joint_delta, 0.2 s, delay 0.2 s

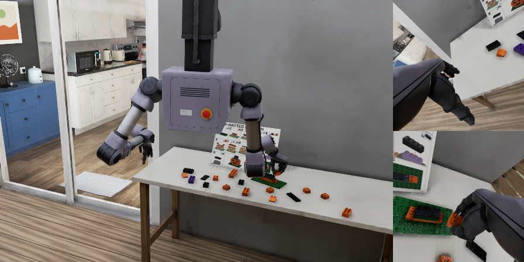R joints -2 8 96 -23 -73 57, 443 -396 95, -1 0 -100, 61 -79 -1, 25, tips 14 26 124, 22 67 126, 5 67 125, -12 43 56, -28 40 51. L joints -31 28 129 12 -59 20, 330 350 147, 0 0 -100, -100 0 0, 96, tips 15 12 123, 26 -105 124, 5 -106 125, -16 -106 122, -40 -102 103. Torso joints 528. Base. Camera -1531 -265 929, 94 17 -30, 18 -98 2

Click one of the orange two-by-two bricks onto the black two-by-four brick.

R578425422515592306485t504532488i499482494m500484493r500500500l500499501 L499501500501501501500
